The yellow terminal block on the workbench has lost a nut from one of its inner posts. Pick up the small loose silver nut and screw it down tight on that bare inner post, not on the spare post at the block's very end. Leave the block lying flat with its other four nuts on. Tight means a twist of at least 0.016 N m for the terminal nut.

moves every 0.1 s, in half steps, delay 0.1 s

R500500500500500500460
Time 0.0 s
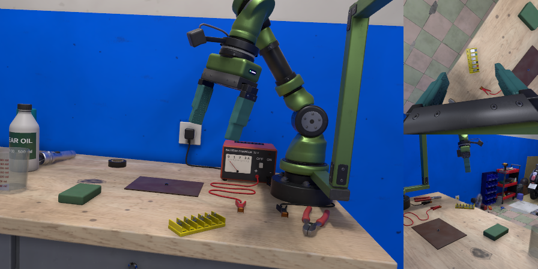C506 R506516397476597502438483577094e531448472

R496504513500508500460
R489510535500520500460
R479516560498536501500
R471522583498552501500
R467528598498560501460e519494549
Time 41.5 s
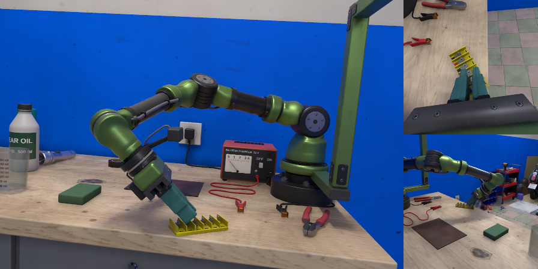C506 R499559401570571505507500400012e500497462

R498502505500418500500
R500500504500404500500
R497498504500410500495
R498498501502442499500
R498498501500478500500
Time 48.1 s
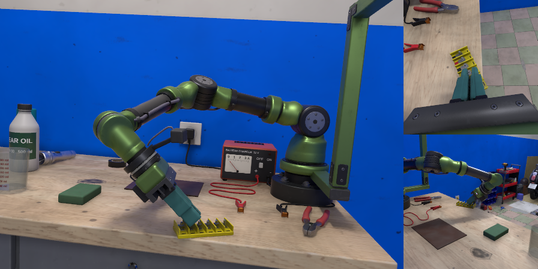C506 R502559398571570499499499400007e499498462

hold
hold
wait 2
R500500504501462502500e509500448
R499500507501424502500e523494396
R500500504500410500500
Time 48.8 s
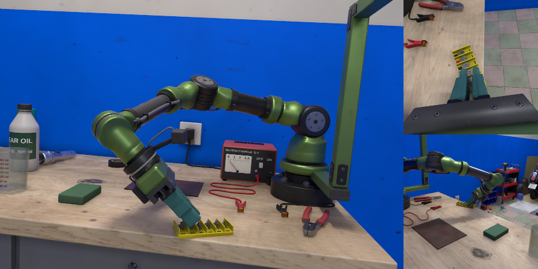C506 R501559399570571511516500401012e500498460

R498498505500416500495
R499498503500448500500
hold
hold
R500500500
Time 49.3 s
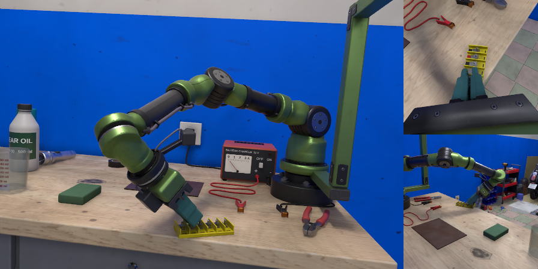C506 R501559399557571542560500420008e507495439

hold
R500500500500502500497
R502500499500512500500
R502502499500524500500
R501502497500542500500
R500502496500554500500e471516569
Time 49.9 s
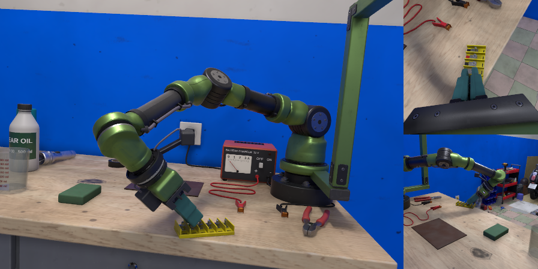C506 R501559399560571537552500415007e506496442

R502502495500560500500
R502502495500558500500
R501502497500548500500
R501502497500536500505
R499500498
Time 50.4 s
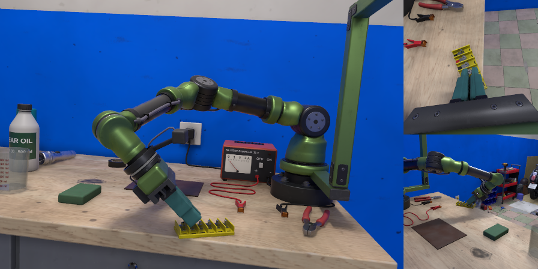C506 R502559398570571503505500400007e500498461

R500498500502506499500
hold
R500500500500500500500
R500500500
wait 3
R500500504500466500500
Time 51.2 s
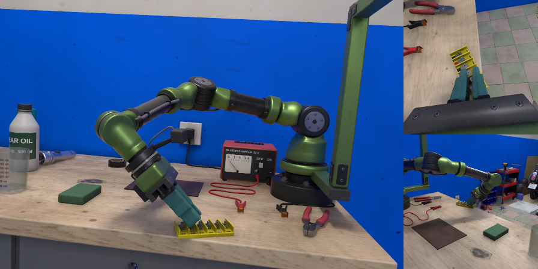C506 R502559398570571497496500400012e499499464

R499502507500430500500
R500500504500418500500
R499500503500424500494
R498500501500452500500e524498442
R498498501500482500500
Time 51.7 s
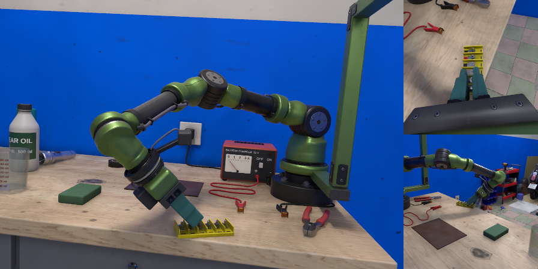C506 R502559399562571534548500412012e505496443

hold
hold
R500502500
R502504499500502500500
R502506499500516500500
R502506499500530500500
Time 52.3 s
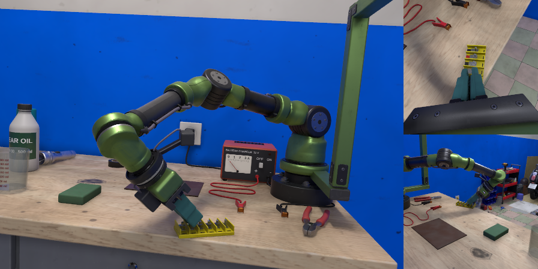C506 R501559399559571538554500416008e506496441

R501506497500536500500
R501506497500536500500
R502506499500532500500
R502504499500528500500
R500504500500520500500
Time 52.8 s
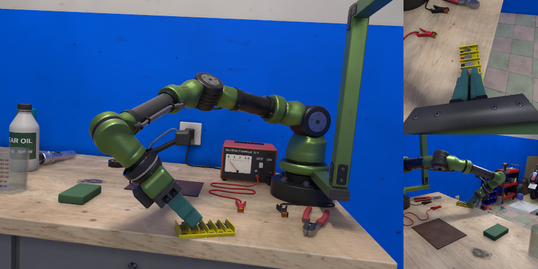C506 R502560398568571519527500404008e502498451

R500504500500512500500e493510522
R500502500
R500500500500502500505
hold
R500500500500502500500
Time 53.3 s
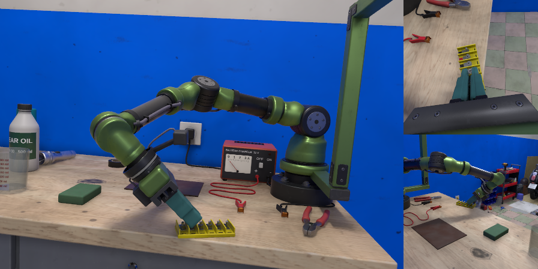C506 R502560398570571512518500402008e501499455

hold
hold
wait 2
R500494500
R500488500500500500519
R500482500
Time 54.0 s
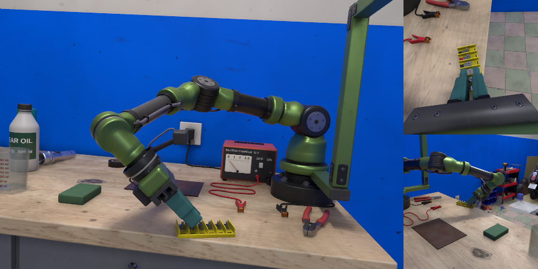C506 R502559398570571512517500401013e500499456

R500480500
R500486500
R500494500
hold
hold
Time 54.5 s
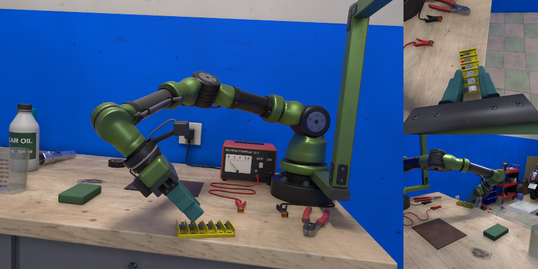C506 R502555398570571512517500401032e501496456

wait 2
R497488499492502520540
R495474498484504542540
R494458501476506562540e512426593
R497450504471506574540e526418606
R502444508468508582540e543412609
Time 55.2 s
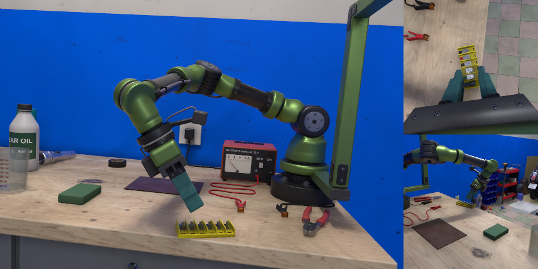C506 R501550398548588502515494401032e502486468

R508444512467508585540e559410600
R512448514468508577538e567418582
R516460514473506561500e562434558
R514476511481502541500
R509490504491500518500
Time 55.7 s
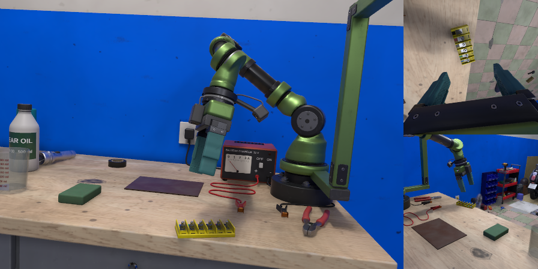C506 R503536401478594474519478404094e517464492

R503498501
hold
hold
hold
hold
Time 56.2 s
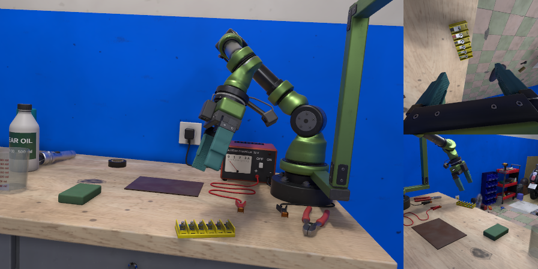C506 R504535402470591470521476405094e520462494

hold
hold
hold
hold
hold
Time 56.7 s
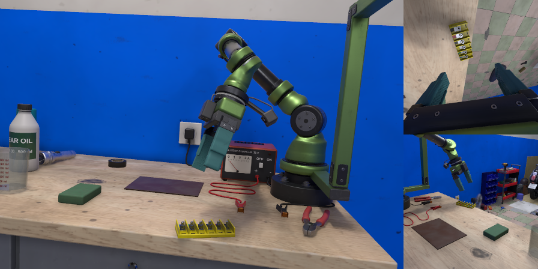C506 R504535402470591470521476405094e520462494

done
